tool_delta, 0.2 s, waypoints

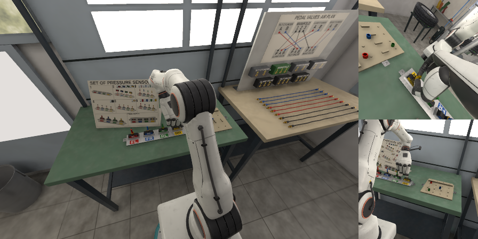R -17 579 545, 1 100 1, 58 0 -81, 0, tips 25 51 154, 26 80 155, 9 64 89, -14 61 79, -31 60 72. Base. Camera 1492, 0 70 72, 100 0 0

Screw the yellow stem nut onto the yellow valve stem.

R501497503500499580499t501508497i502491496m500500500r500500500l501499500 B500500500
